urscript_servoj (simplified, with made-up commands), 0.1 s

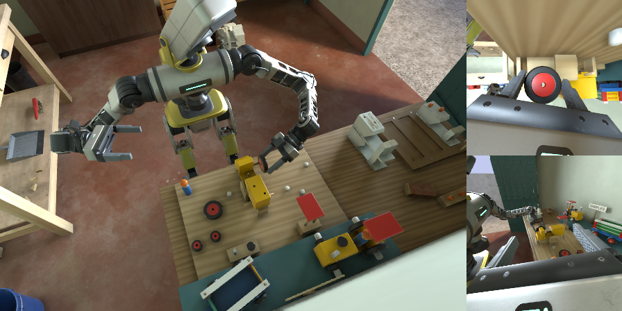R joints -15 47 53 132 -42 76 -50, 276 -247 308, 32 94 -7, 93 -30 21, 110. L joints 10 56 -14 117 -76 65 109, 380 163 85, 14 -83 -53, 97 1 24, 71. Torso joints 370. Base. Camera 809 -86 918, -52 15 -84, 34 94 -5
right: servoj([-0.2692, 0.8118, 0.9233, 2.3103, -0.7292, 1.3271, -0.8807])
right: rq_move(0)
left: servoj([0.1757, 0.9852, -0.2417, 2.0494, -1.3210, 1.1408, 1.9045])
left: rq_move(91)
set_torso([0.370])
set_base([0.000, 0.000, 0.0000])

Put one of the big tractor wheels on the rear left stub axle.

left: servoj([0.1531, 0.9972, -0.2261, 2.0598, -1.3161, 1.1290, 1.9042])
left: rq_move(116)
set_base([0.000, 0.000, 0.0001])
